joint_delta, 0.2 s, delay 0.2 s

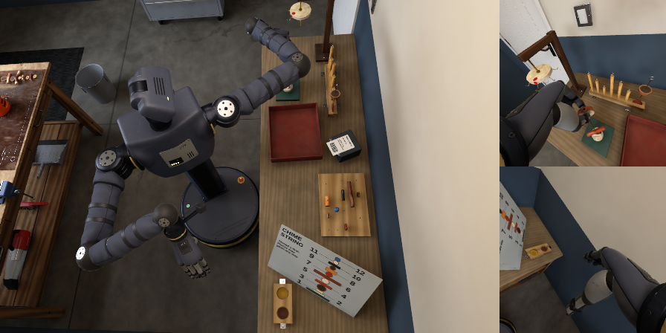R joints 93 31 -68 116 -115 105 -104, 497 -73 1263, 0 0 -100, 100 0 0, 96, tips 15 -12 123, 21 106 124, 4 106 125, -13 107 122, -28 104 102. L joints 69 95 118 99 -51 -98 -76, -229 631 1116, 36 12 -93, 32 -95 0, 0, tips 15 -37 124, 16 -56 125, 7 -45 63, -10 -43 56, -22 -42 51. Torso joints 822. Camera 783 125 2424, -39 7 -92, 43 90 -12

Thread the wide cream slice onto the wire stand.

R500500500500500500500500 L509501505498501511492500t503484494i503516494m500500500r500500500l501501501
